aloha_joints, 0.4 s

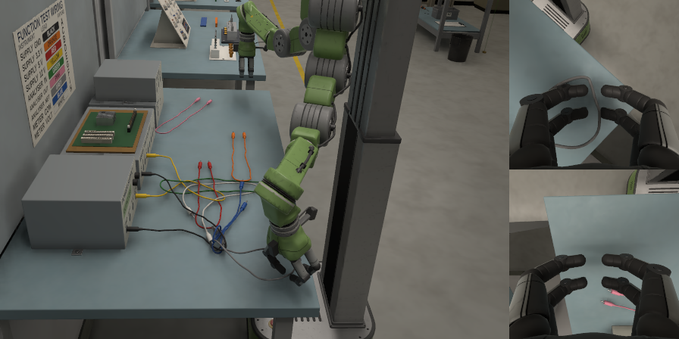R joints 64 -27 81 49 134 128 -20, 250 -543 95, 0 0 -100, -1 100 0, 20, tips 18 -18 131, 18 18 130, -18 18 130, -18 -18 130. L joints 70 -1 50 46 117 141 4, 184 576 33, -22 -19 -96, -64 77 0, 16, tips 18 16 131, 18 -16 130, -18 -16 130, -18 16 131. Torso joints 799. Base. Camera 354 1445 781, -7 -87 -49, -100 5 5
[1.215, -0.022, 0.879, 0.797, 2.037, 2.461, 0.069, 0.12, 0.018, 0.016, 0.131, 0.018, -0.016, 0.130, -0.018, -0.016, 0.130, -0.018, 0.016, 0.131, 1.115, -0.476, 1.415, 0.848, 2.337, 2.240, -0.355, 0.16, 0.018, -0.018, 0.131, 0.018, 0.018, 0.130, -0.018, 0.018, 0.130, -0.018, -0.018, 0.130, 0.799, 0.000, 0.000, 0.000]

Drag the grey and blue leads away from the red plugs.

[1.215, -0.052, 0.983, 0.765, 1.964, 2.553, -0.010, 0.13, 0.018, 0.016, 0.131, 0.018, -0.016, 0.130, -0.018, -0.016, 0.130, -0.018, 0.016, 0.131, 1.115, -0.476, 1.415, 0.848, 2.337, 2.240, -0.355, 0.16, 0.018, -0.018, 0.131, 0.018, 0.018, 0.130, -0.018, 0.018, 0.130, -0.018, -0.018, 0.130, 0.799, 0.000, 0.000, 0.000]
